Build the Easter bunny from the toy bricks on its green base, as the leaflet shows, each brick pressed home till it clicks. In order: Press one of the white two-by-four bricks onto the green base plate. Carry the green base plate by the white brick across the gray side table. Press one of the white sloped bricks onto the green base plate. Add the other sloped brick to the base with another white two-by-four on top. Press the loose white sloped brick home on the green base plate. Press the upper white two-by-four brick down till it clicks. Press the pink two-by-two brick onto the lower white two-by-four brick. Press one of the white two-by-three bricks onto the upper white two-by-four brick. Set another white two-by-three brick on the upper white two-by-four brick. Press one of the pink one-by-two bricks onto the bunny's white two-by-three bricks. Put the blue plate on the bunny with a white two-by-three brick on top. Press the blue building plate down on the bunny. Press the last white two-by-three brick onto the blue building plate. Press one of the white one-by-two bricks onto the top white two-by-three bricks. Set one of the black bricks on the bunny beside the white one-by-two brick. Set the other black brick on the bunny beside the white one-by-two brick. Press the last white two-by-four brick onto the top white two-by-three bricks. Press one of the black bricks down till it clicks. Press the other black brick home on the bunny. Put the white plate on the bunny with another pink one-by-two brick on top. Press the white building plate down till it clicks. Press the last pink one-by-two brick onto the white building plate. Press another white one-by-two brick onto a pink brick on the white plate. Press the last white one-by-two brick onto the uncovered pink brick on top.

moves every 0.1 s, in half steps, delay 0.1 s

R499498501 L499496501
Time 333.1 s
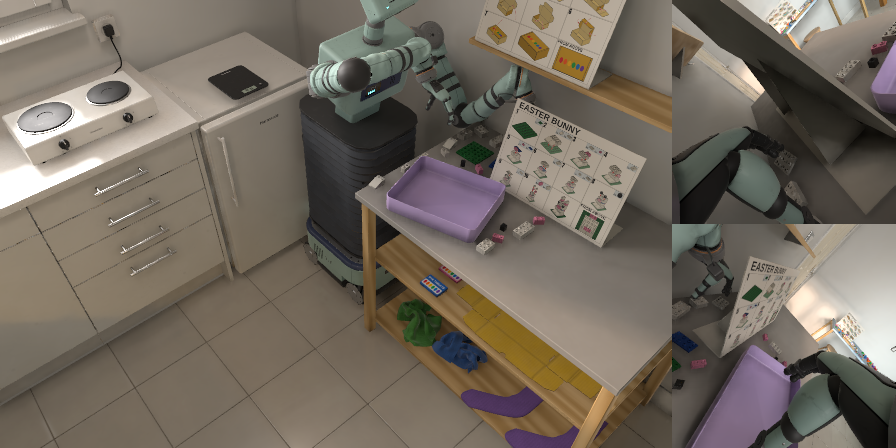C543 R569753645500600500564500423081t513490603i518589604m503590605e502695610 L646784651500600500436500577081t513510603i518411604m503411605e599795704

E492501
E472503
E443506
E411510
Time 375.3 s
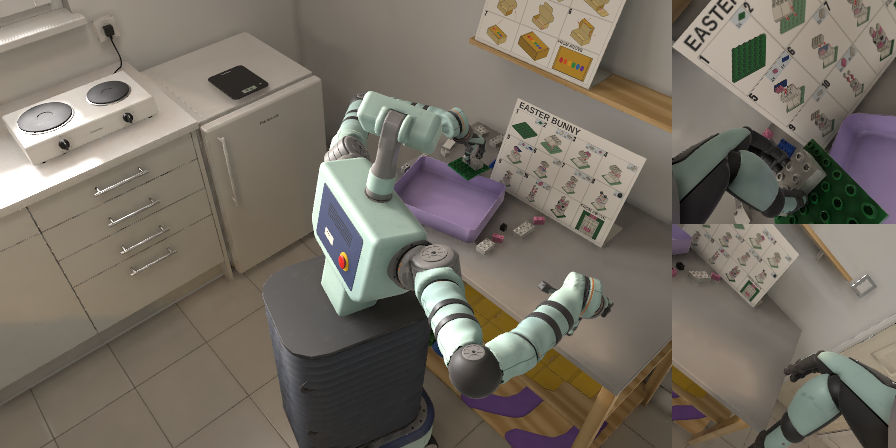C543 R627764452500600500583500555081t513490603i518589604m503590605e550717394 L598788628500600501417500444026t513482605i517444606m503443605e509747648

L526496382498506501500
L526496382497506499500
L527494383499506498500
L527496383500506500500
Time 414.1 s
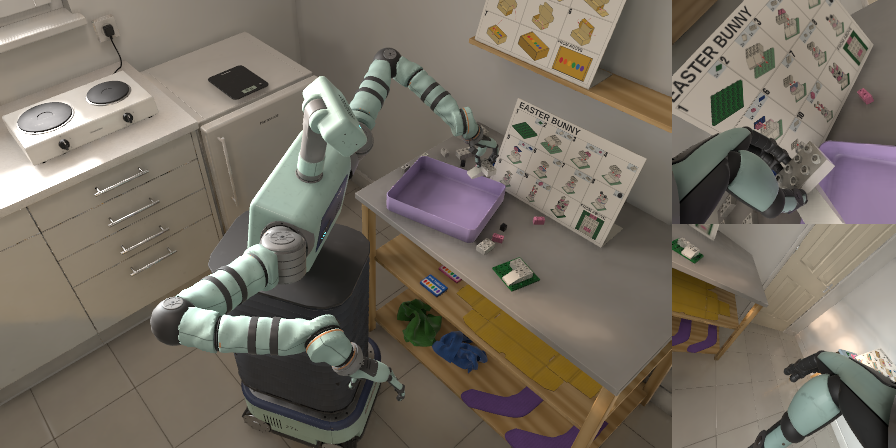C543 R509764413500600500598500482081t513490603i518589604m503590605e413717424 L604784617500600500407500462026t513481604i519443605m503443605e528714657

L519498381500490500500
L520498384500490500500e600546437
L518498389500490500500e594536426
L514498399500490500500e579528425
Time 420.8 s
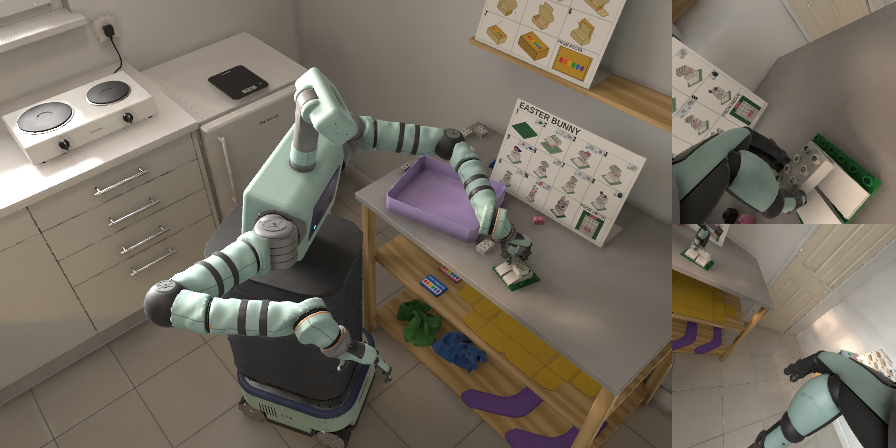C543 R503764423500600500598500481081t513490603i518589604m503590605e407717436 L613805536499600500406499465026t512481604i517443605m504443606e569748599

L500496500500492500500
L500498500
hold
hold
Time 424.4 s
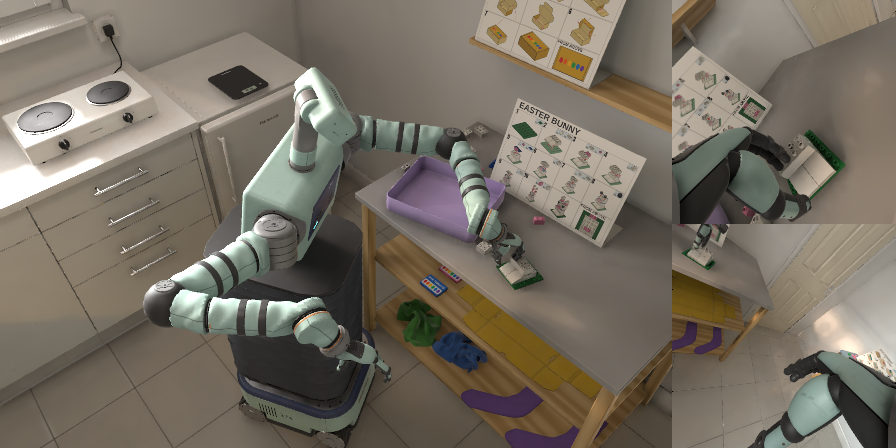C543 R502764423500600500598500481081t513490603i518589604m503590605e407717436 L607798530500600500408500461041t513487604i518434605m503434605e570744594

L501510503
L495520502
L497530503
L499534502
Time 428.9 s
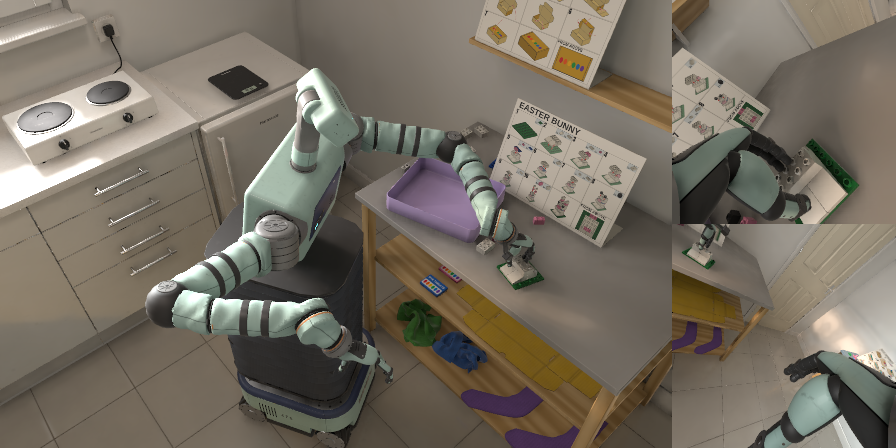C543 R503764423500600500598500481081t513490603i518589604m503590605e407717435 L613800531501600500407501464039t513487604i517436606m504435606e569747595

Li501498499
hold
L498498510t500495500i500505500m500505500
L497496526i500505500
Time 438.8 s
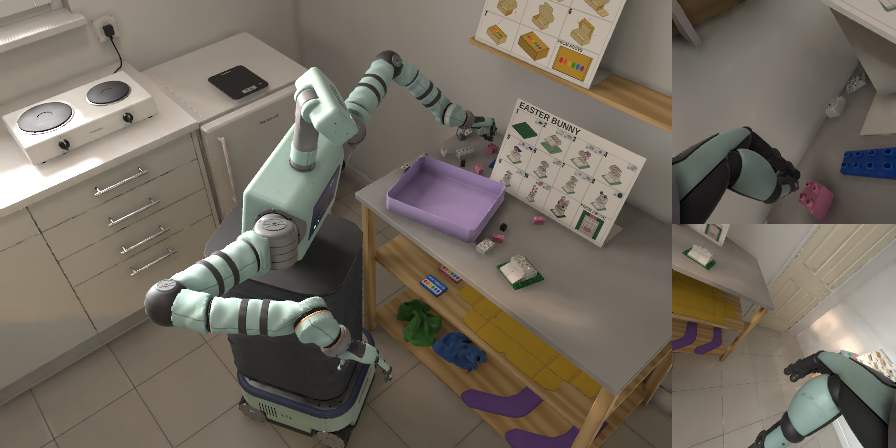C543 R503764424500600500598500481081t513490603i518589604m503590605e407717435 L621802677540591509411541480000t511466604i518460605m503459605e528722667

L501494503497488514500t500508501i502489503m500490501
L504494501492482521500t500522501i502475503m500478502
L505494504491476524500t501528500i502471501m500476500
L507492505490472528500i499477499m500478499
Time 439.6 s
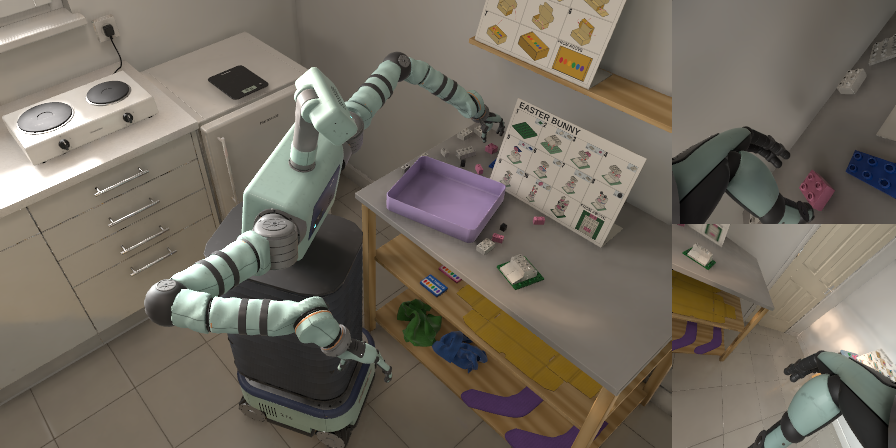C543 R503764424500600500598500481081t513490603i518589604m503590605e407717435 L623801678506600503416507446055t512494604i519427607m503428605e536721663

L501514503498486506500t501499500
L497512501i499500500
L497504501501498498500
hold
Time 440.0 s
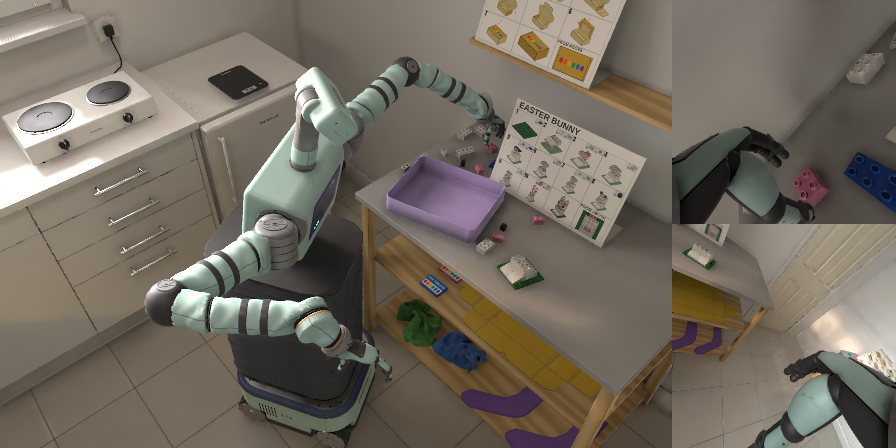C543 R503764424500600500598500481081t513490603i518589604m503590605e407717436 L624804679499600500423500437055t512494604i518427606m503427605e541723660

hold
L498504499t500498500m500501500
L498512499t500494500i500504500m500505500
L498522499
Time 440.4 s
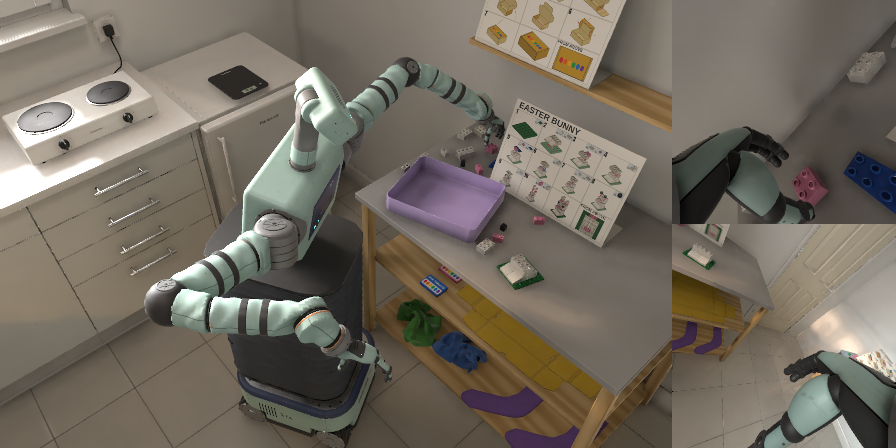C543 R503764424500600500598500481081t513490603i518589604m503590605e407717435 L624805679500600500423500436054t513494604i517427606m503427605e541724659

L499528497t500494500i500504500m500505500
L499524497t500496500i500504500m500505500
L498514499t500496500i500504500m500505500
L498504499500502500500t500496500i500505500m500505500
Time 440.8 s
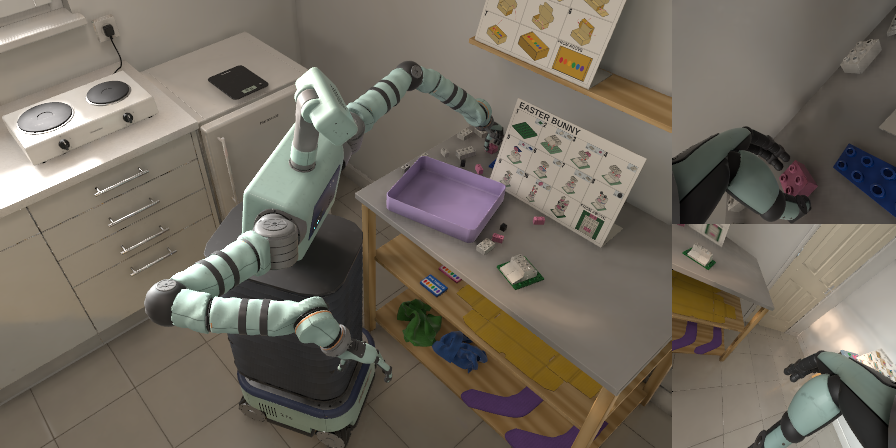C543 R503764424500600500598500481081t513490603i518589604m503590605e407717435 L624811678500600500423500436042t513487604i517432606m503434605e544726658

L498498499t500496500i500505500m500505500
Lt500497500i500506500m500505500
Lt500497500i500506500m500505500
Lt500497500i500506500m500505500
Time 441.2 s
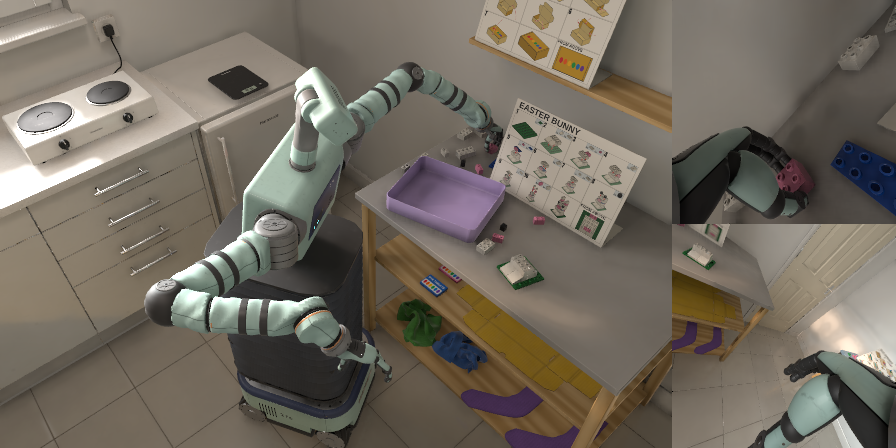C543 R503764424500600500598500481081t513490603i518589604m503590605e407717436 L624812679500600500423500437032t513483604i517438606m503440605e544727658

Lt500501500i500506500m501500500
L498494499t500497499i500503499m500501499
L498484499t500492499i500504499m500502499
L495472496500502500500t501487498i500505498m500504499
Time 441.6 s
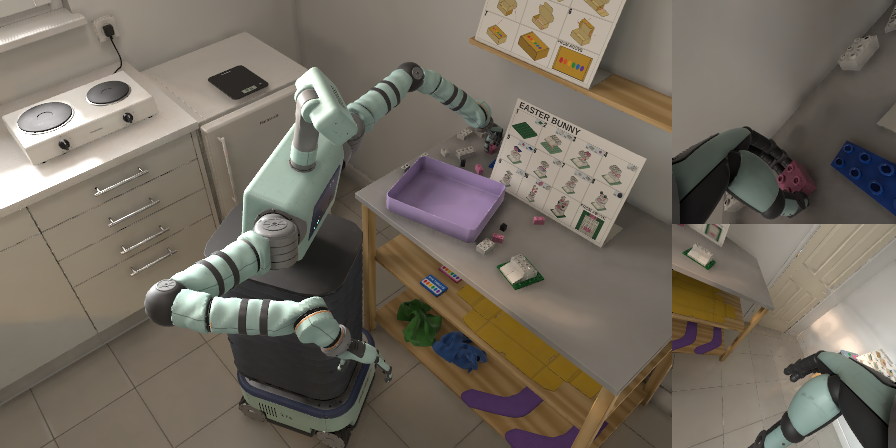C543 R503764424500600500598500481081t513490603i518589604m503590605e407717435 L624812679500600500423500437030t513484604i517443606m503442605e544727658

L484456479500510500500i500506498
L471446462500520500500t501488498i500508498m500505499
L457446437500530500500
L443450417499538502500
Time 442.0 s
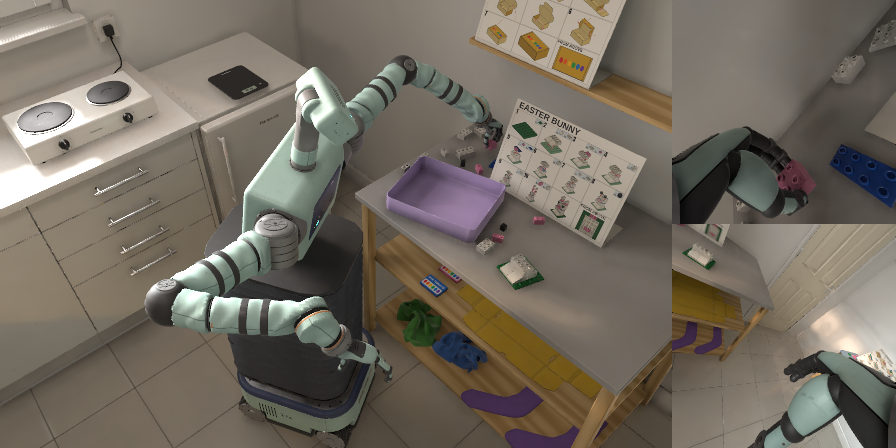C543 R503764424500600500598500481081t513490603i518589604m503590605e407717436 L621804674500600501418501443028t513482604i518442605m503442605e537722662

L438452409499544502500
L437454404497546501500
L444458403497546501500
L456464401499546502500
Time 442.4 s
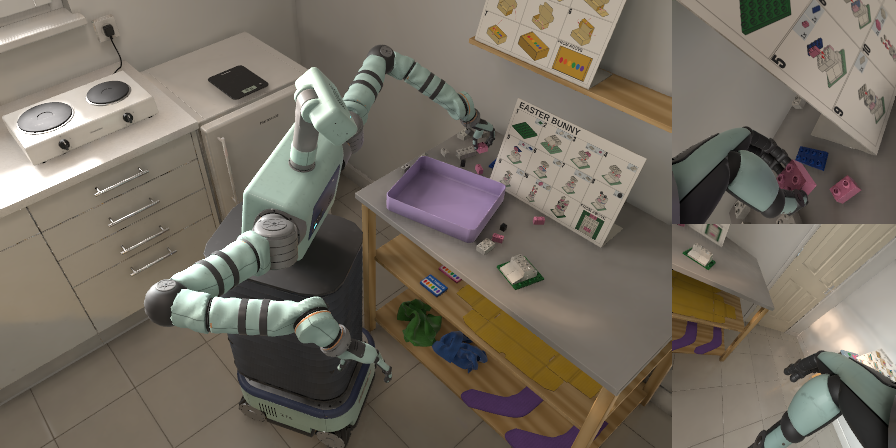C543 R503764424500600500598500481081t513490603i518589604m503590605e407717435 L608794655501600501404501472027t513482604i518443605m503443605e522717669

L479476396499544502500
L500488389497544501500
L517498385497544501500
L526500384497542501500
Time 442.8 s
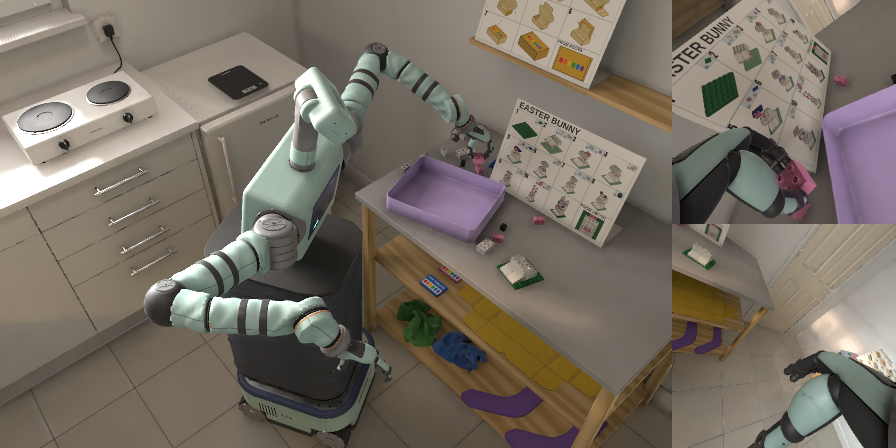C543 R503764424500600500598500481081t513490603i518589604m503590605e407717435 L602788632501600501400501506027t513482604i518443605m503443605e521716669

L530502385499542502500
L530500385498542499500e577496454
L528500384498542499500e578496446
L530498385500542500500
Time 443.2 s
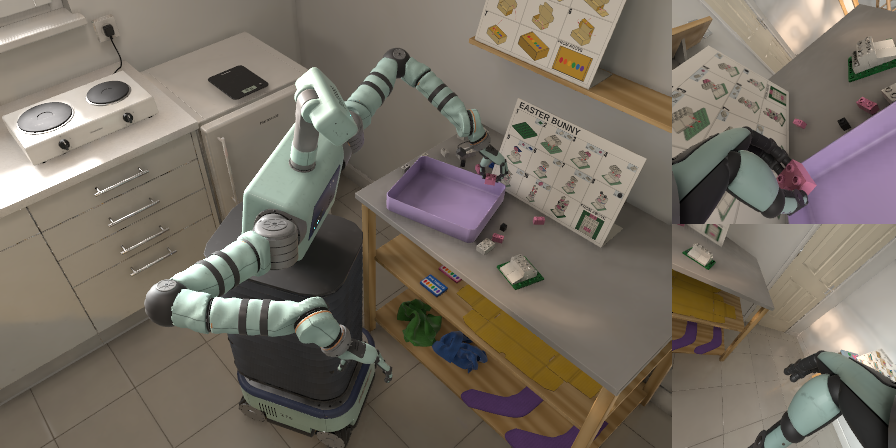C543 R503764424500600500598500481081t513490603i518589604m503590605e407717435 L608790606500600500407500537027t513482604i518443605m503443605e537717661

L530502385498540499500
L530502383499540497500
L530502385499542497500
L530500385498542499500
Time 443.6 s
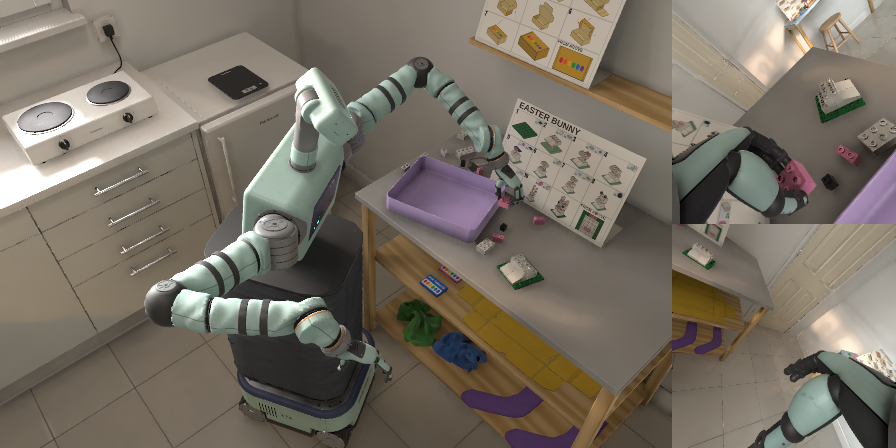C543 R503764424500600500598500481081t513490603i518589604m503590605e407717436 L615790580500600501424499565027t513482604i518443605m503443605e553718646

L529500387498540499500
L529502387498540499500
L529504393499538497500
L525510403499534497500
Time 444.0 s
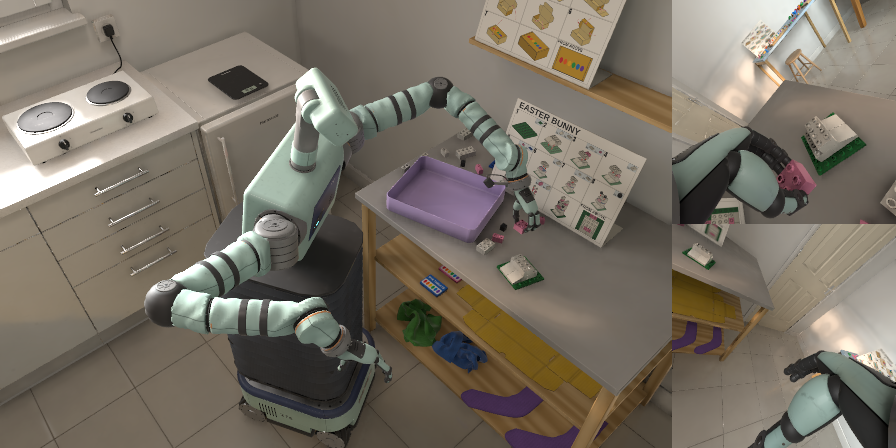C543 R503764423500600500598500481081t513490603i518589604m503590605e407717436 L621791553500600501448499585027t513482604i518443605m503443605e565726627

L517522430498526499500e523544421
L510530461498516499500e511536447
L504526484
L499518497
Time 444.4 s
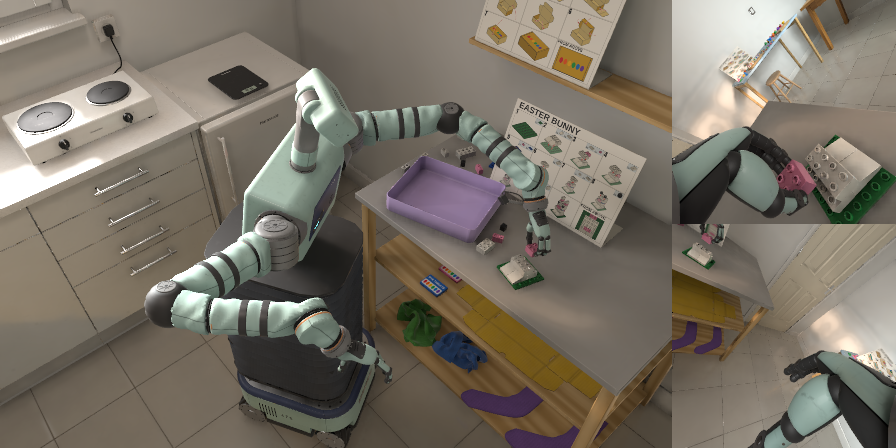C543 R503764423500600500598500481081t513490603i518589604m503590605e407717436 L625796537500600500467500594027t513482604i518443605m503443605e570735611

L499508502501500498500
hold
hold
L497498503
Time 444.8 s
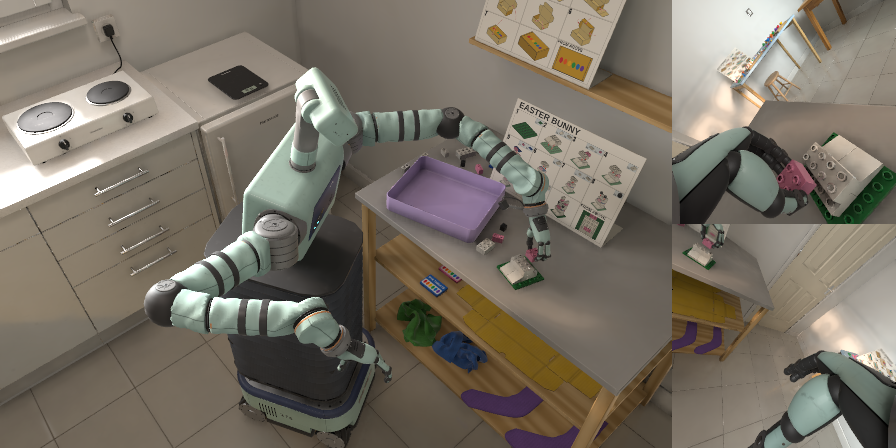C543 R503764423500600500598500481081t513490603i518589604m503590605e407717436 L625799536500600500467500594027t513482604i518443605m503443605e570737609

hold
L499502504501498498500
L499508504501496496500
L499516502502496494500
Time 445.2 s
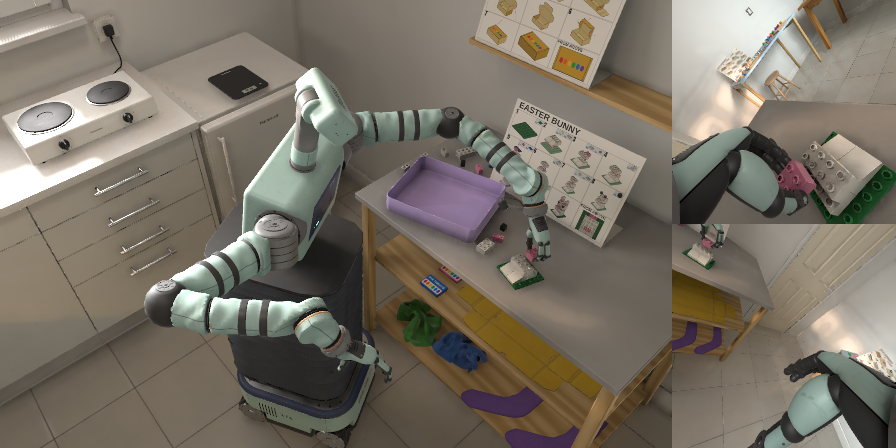C543 R503764423500600500598500481081t513490603i518589604m503590605e407717436 L625799536501600501467500594027t513482604i518443605m503443605e570737610

L497522501
L495522502
L495514502
L497506501
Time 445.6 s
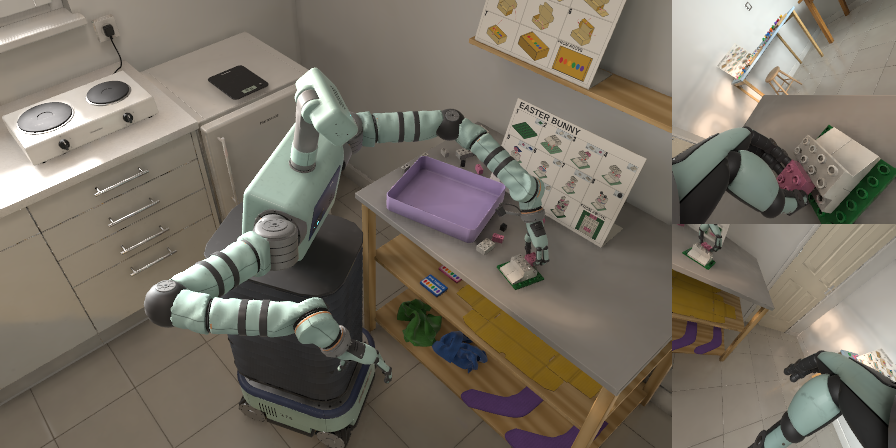C543 R503764423500600500598500481081t513490603i518589604m503590605e407717436 L625804536503600502465500594027t513482604i518443605m503443605e570738610

hold
L497500501
hold
hold
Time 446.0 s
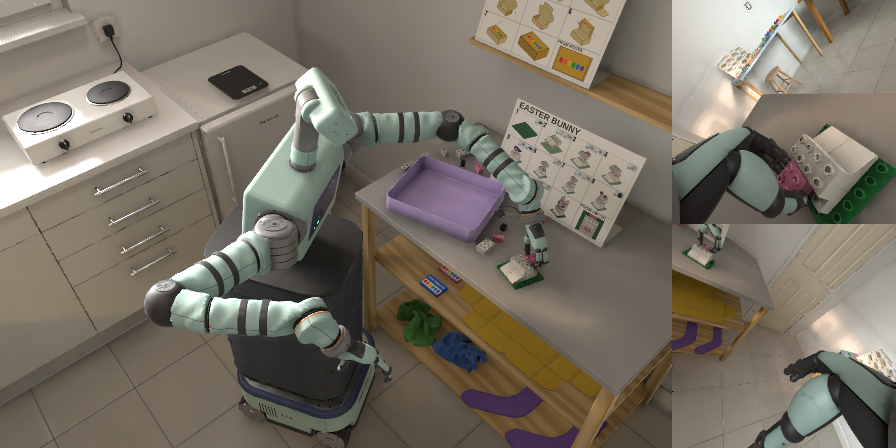C543 R503764423500600500598500481081t513490603i518589604m503590605e407717436 L625805536504600502465500594027t513482604i518443605m503443605e570739609

L497502501t503480495i499512497m501507497
L497508501t504469489i499519494m501511496
L497510503t504466487i499520493m501512495
L497510501t504466486i500521492m500513495
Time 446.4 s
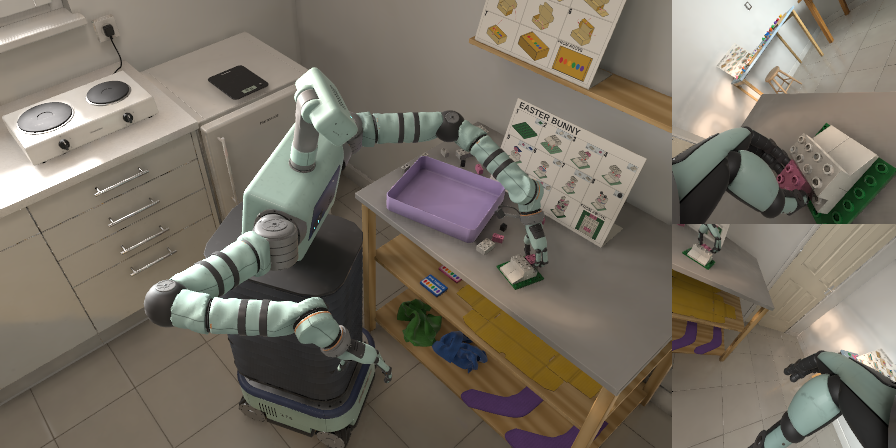C543 R503764423500600500598500481081t513490603i518589604m503590605e407717436 L625806536504600502465500594026t513482604i517443605m504443605e570740609

L497510501i500521492
L497508501
L497504501
L497498501
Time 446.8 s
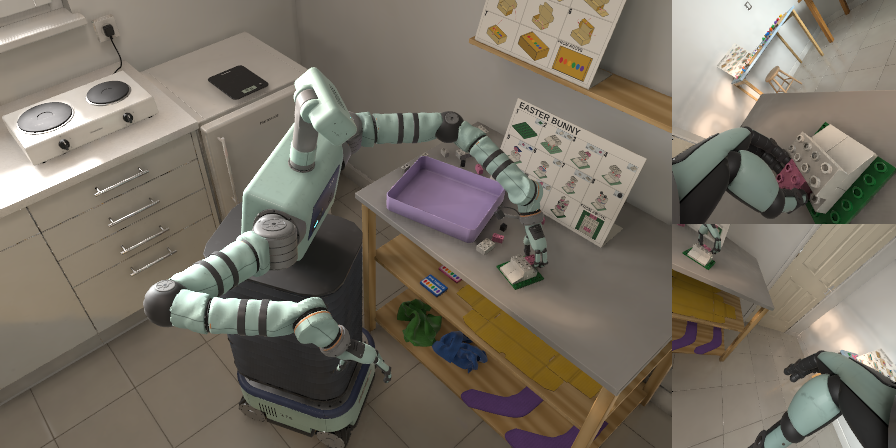C543 R503764423500600500598500481081t513490603i518589604m503590605e407717436 L625806536504600501465500594026t513481604i518444605m503443605e570740609

hold
hold
hold
Lt502482495i499511497m501507498
Lt500501500i500501500m500501500
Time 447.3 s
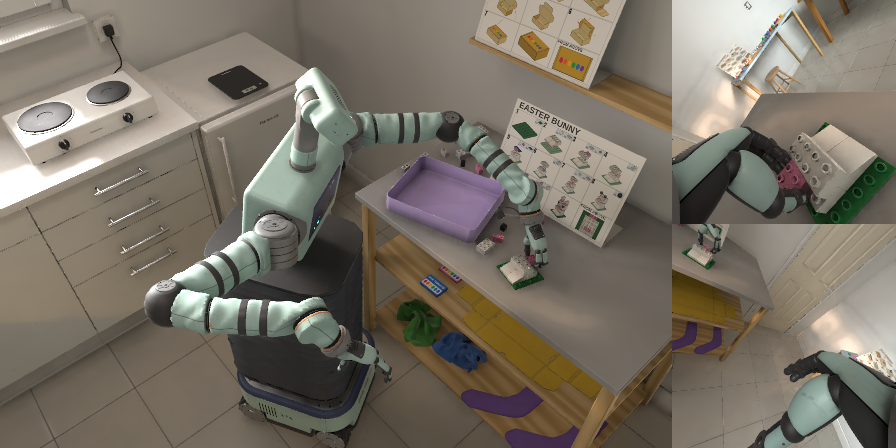C543 R503764423500600500598500481081t513490603i518589604m503590605e407717436 L625806536504600502465500594026t513482604i518443605m503443605e570740609

Li500499500m500499500
L497498503t500501500i500498500m500498500
L499486504t500501500i500498500m500498500
L499470504500498500500t500502500i500498500m500497500
L495452513500494500500t500506500i500493500m500493500
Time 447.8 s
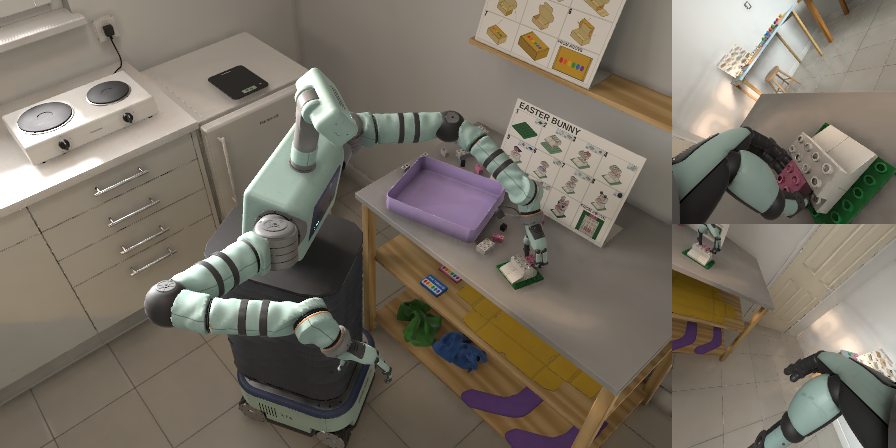C543 R503764423500600500598500481081t513490603i518589604m503590605e407717436 L625805536503600502465500594031t513484604i518441606m503441605e570739610

L490444528500484500500t500504500i500494500m500494500
L482456560500468500500t500501500e483430551
L476474589499452502500e475422561
L471486609499440502500e466432569
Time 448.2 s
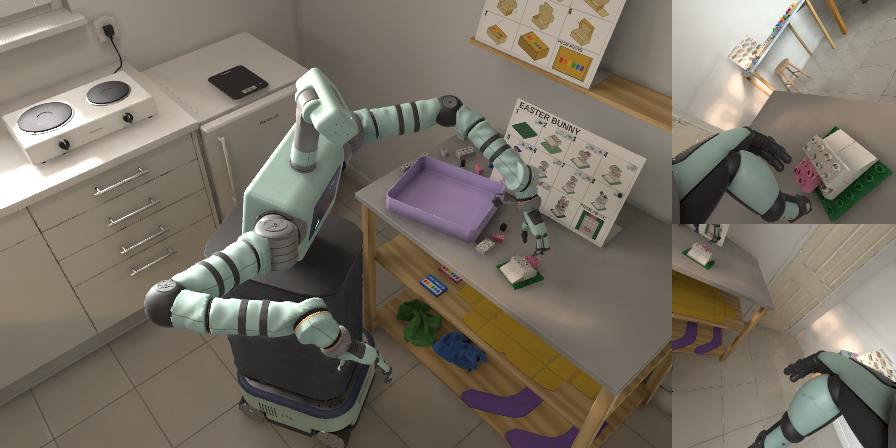C543 R503764423500600500598500481081t513490603i518589604m503590605e407717436 L623796543504600502452500588041t512488604i518435606m503435605e568728618

L467496618499434502500e461446571
L466498622499432502500e457466571
L468498622499430502500e457486570
L468498622499430502500e454494568
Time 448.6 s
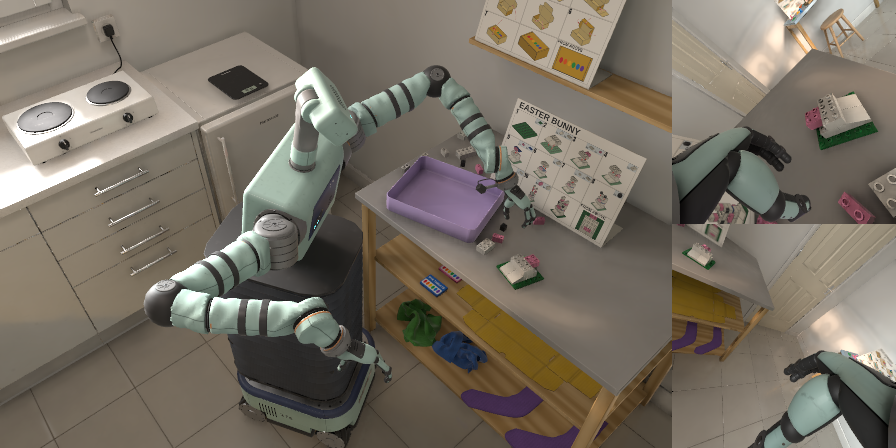C543 R503764423500600500598500481081t513490603i518589604m503590605e407717436 L617794569502600502416500555041t513487604i518434606m503434605e559716635

L468498622500430500500e454498560
L468500622502430501500e455500554
L468498620502432501500e455500547
L468498622502430501500e454500545
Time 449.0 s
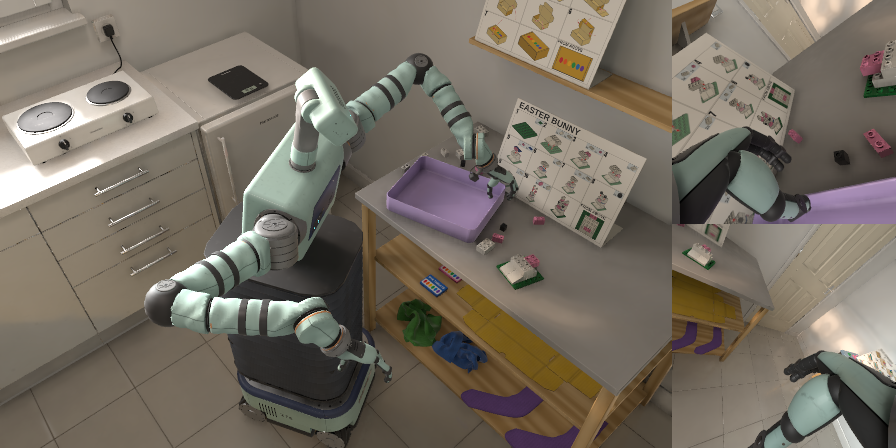C543 R503764424500600500598500481081t513490603i518589604m503590605e407717436 L611794596500600501400500504041t513487604i518434606m503434605e548715650

L470498623500430500500e456502539
L470498623500430500500
L470498623502432501500
L478498622504442500500
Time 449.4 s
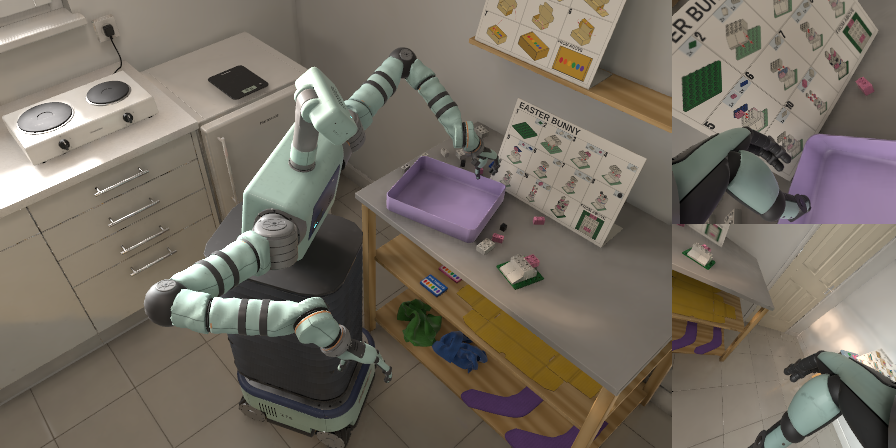C543 R503764424500600500598500481081t513490603i518589604m503590605e407717435 L605794623500600499412500453041t513487604i518434606m503434605e537715660

L489498622507454498500
L506500622508470495500
L522502619512486490500
L530502620515496488500
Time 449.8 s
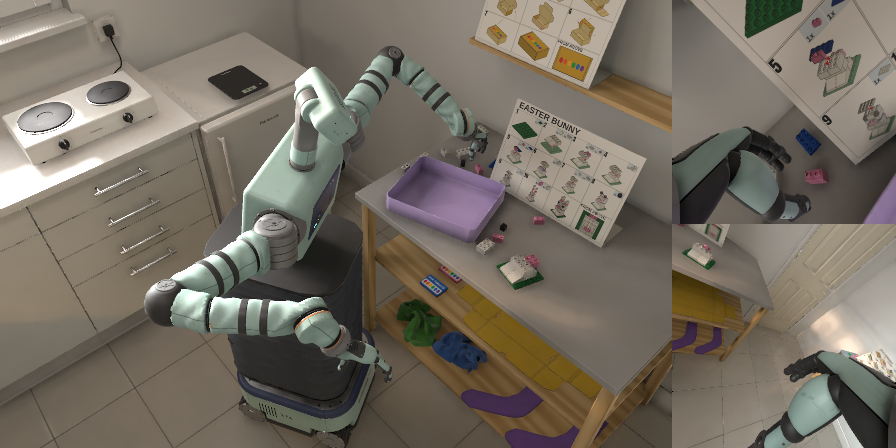C543 R503764424500600500598500481081t513490603i518589604m503590605e407717435 L604795649503600502433504426041t513487604i518434606m503434605e529717666

L532500621515500488500
L535500619515500488500
L535500619517500489500
L534500617517500489500
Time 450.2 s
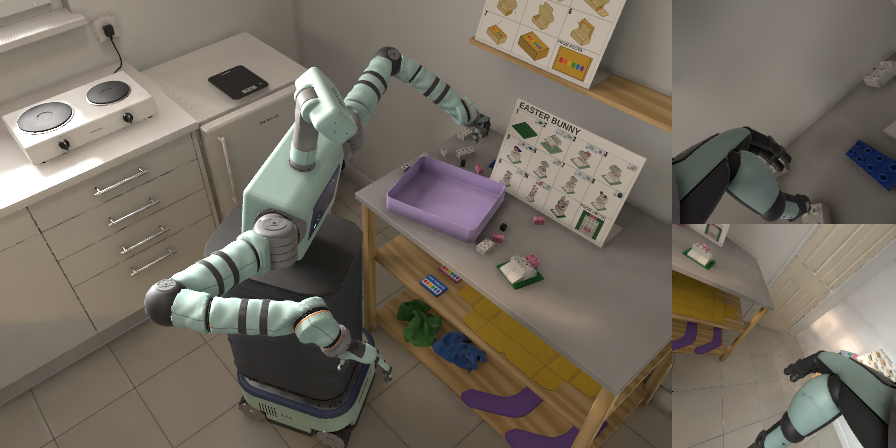C543 R503764424500600500598500481081t513490603i518589604m503590605e407717435 L612796676511599512436516425041t513487604i518434606m503434605e529718666

L531502612515500488500
L526510593512500490500
L519518569509500493500
L511518538
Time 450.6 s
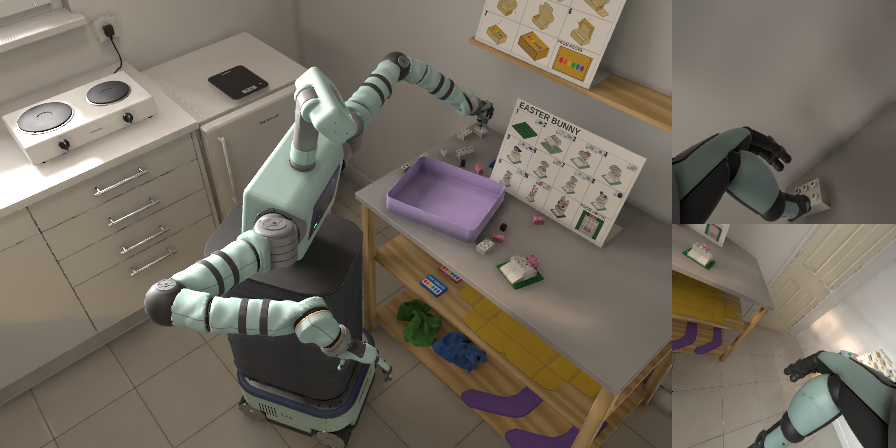C543 R503764424500600500598500481081t513490603i518589604m503590605e407717435 L620798699518596521437528427041t513487604i518434606m503434605e535722664

L503514514
L499506504
L497498501503500499500
L498496499
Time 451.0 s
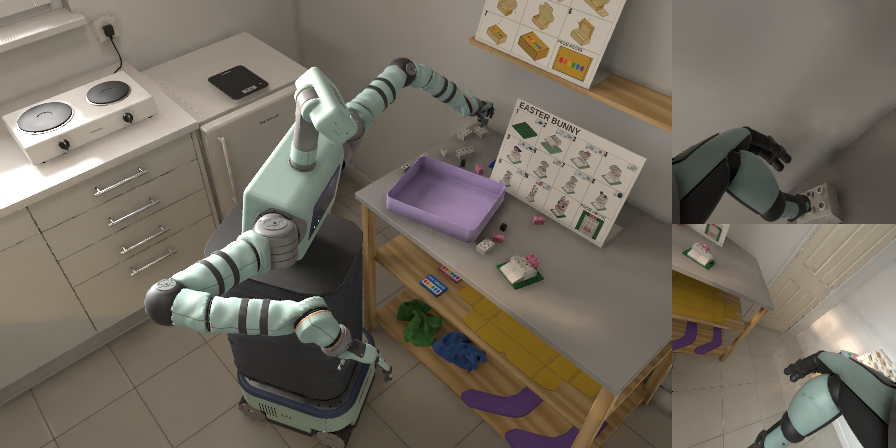C543 R503764424500600500598500481081t513490603i518589604m503590605e407717435 L621802705520595523438530428041t513487604i518434606m503434605e539725662

hold
Lt500496500i499504500m500503500
L500496500t500494500i499506500m500505500
L500496500500502500500i500506500m500505500
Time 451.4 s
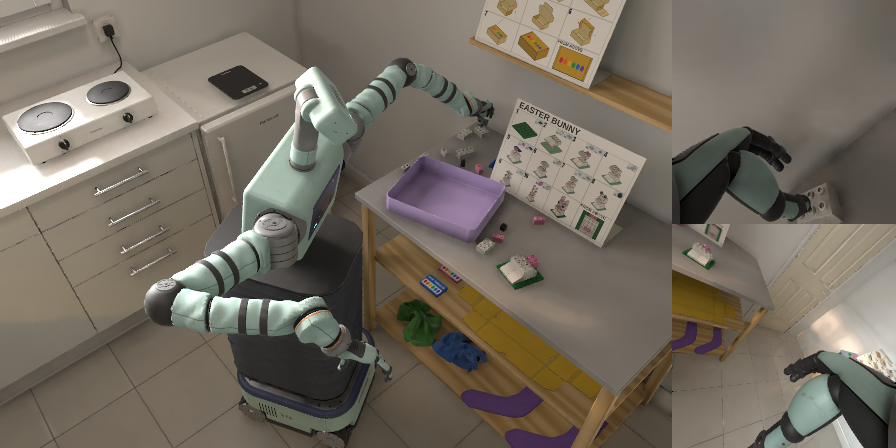C543 R503764424500600500598500481081t513490603i518589604m503590605e407717435 L621802705520595524438531428039t513487604i518435606m503435605e539725662

L498496499500500500500t500496500i500506500m500505500
Lt500496500i500506500m500505500
Lt500496500i500506500m500505500
Lt500496500i500506500m500505500
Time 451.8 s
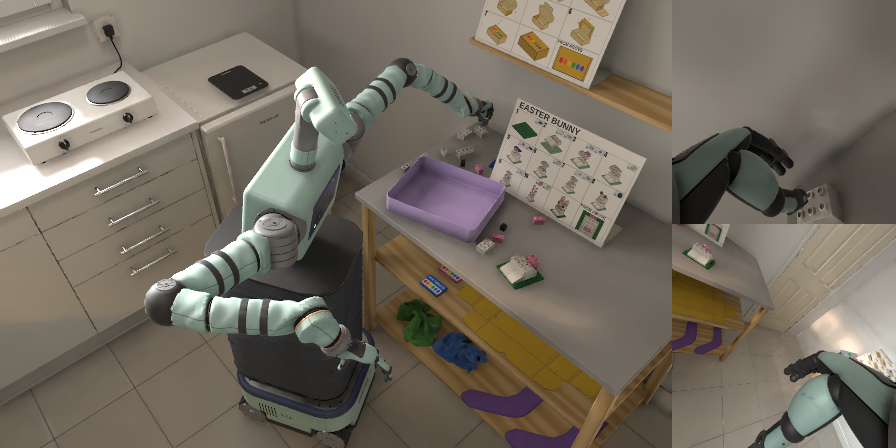C543 R503764424500600500598500481081t513490603i518589604m503590605e407717435 L621802705520595524438531428026t513481604i518443606m503442605e539725662

Lt500496500i500506500m500505500
Lt500496500i500507500m500505500
Lt500496500i500507500m500506500
Lt500495500i500507500m500506500
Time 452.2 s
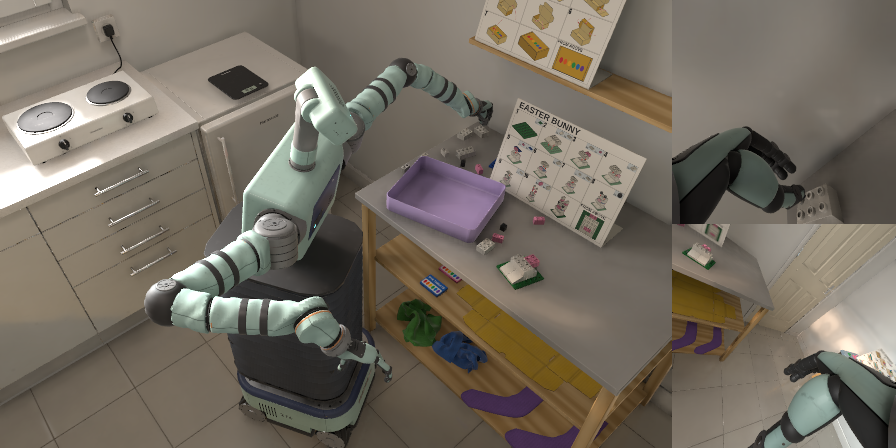C543 R503764424500600500598500481081t513490603i518589604m503590605e407717435 L622802705520595524438531428015t513476605i518451606m503448606e539725662

Lt500495500i500506499m500506500
Lt500495500m500506500
Lt500495500m500505500
Lt500495500
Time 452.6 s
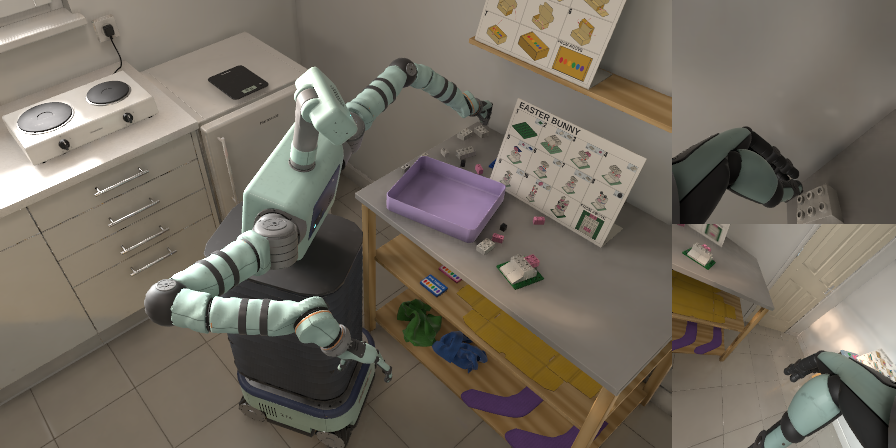C543 R503764424500600500598500481081t513490603i518589604m503590605e407717435 L622802705520595524438531428002t513471605i518458605m503455606e539725662

L498498499t500495500
L496504499t500497499m500501499
L496510499t500494498i500504499m500502499
L496520499t501490496i499507497m500503498
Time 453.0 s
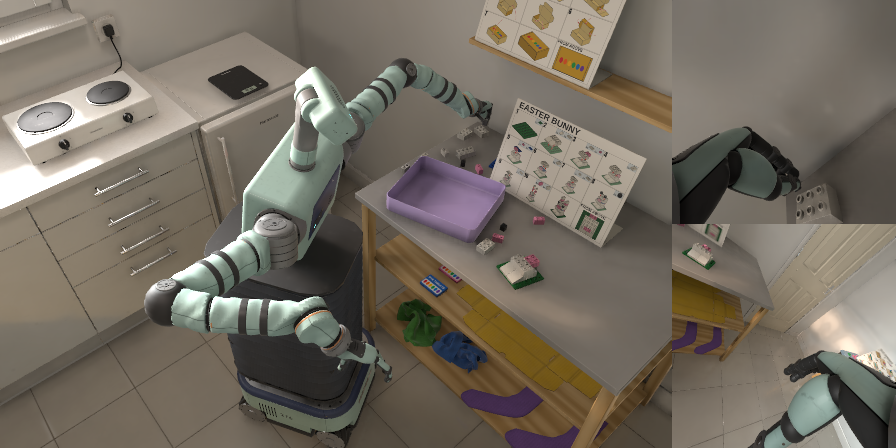C543 R503764424500600500598500481081t513490603i518589604m503590605e407717435 L621803705520595524438531428000t513467605i518458605m503458605e539726662

L494526498t500496499i499504499m500501500
L496522499
L496514500i500503499
L496506500
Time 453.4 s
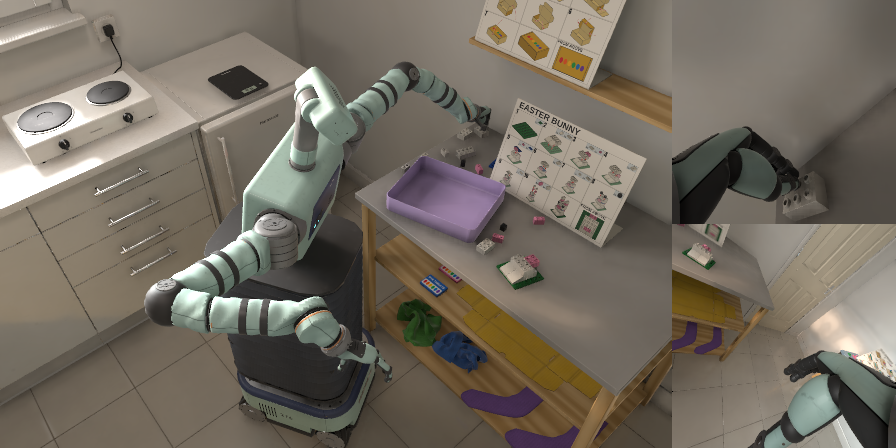C543 R503764424500600500598500481081t513490603i518589604m503590605e407717435 L621808704520595524438531428000t512466604i517458605m503459605e541728661

hold
hold
Lm500501499
L498502499
L503502491
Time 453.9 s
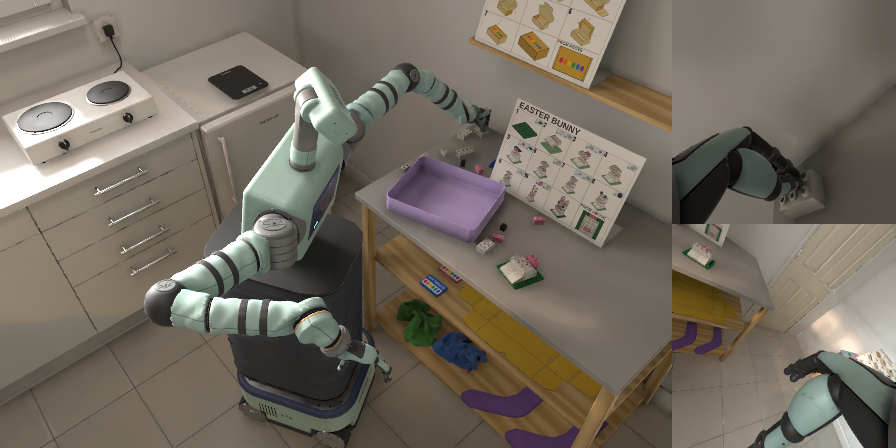C543 R503764424500600500598500481081t513490603i518589604m503590605e407717435 L621809704520595524438531428000t512466604i518458605m503459605e541729660

L508500479
L515500465
L519500456t501493498i499506498m500502500
L511498453t502490496i499508497m501503499
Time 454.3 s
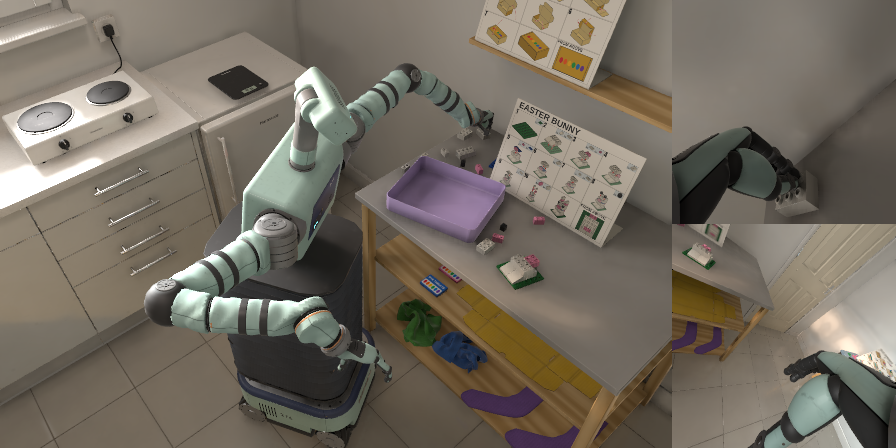C543 R503764424500600500598500481081t513490603i518589604m503590605e407717435 L623809699520595524438531428000t512465604i518458605m503459605e542729660

L501498451
L487498455t502492497i499507498
L475498459t502491496i499507497
L473494464
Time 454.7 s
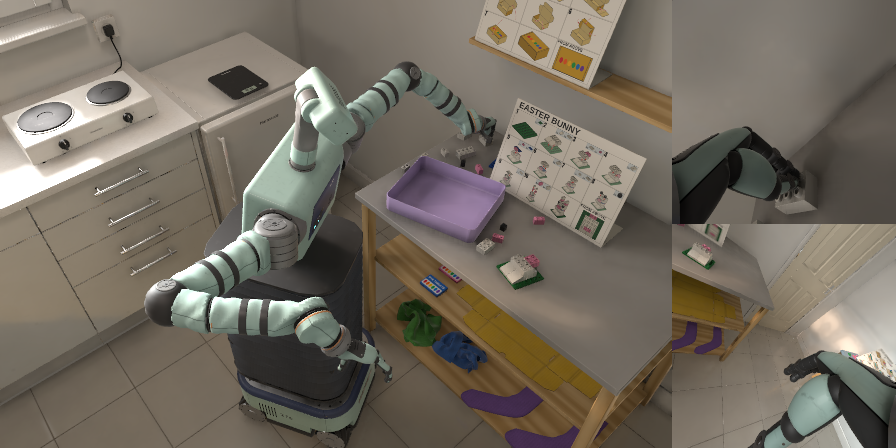C543 R503764424500600500598500481081t513490603i518589604m503590605e407717435 L622809688520595524438531428000t512464604i518459605m504459605e542727660

L477490470
L487478484
L493466495
L496466499
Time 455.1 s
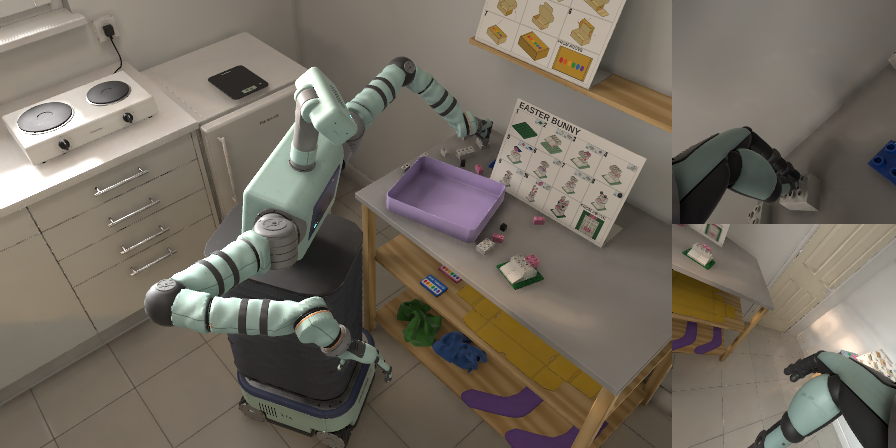C543 R503764424500600500598500481081t513490603i518589604m503590605e407717435 L618806683520595524438531428000t511465604i518461604m504460605e538724662

L497474501
L500484500
hold
Lt502493498i499503499m500501499
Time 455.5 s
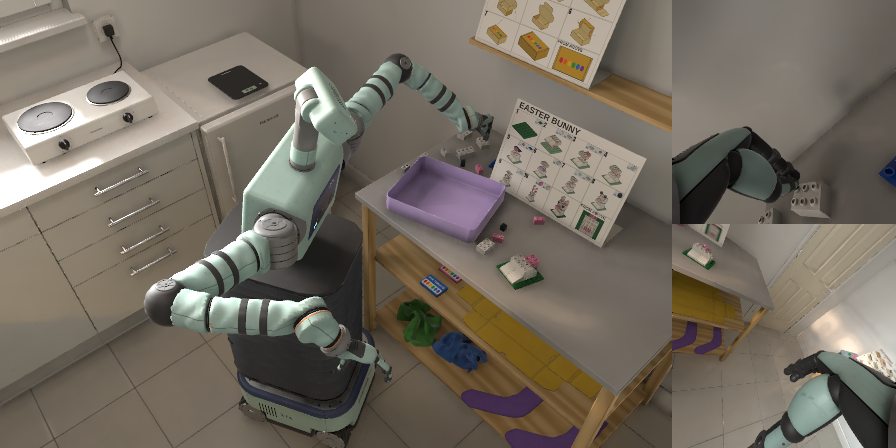C543 R503764424500600500598500481081t513490603i518589604m503590605e407717435 L618802683520595524438531428000t511465604i518461604m504460605e536722663

Lt501497499i500499500m499500500
hold
Lt501497499
L497496501497504501500t501500500i501497501m500497501
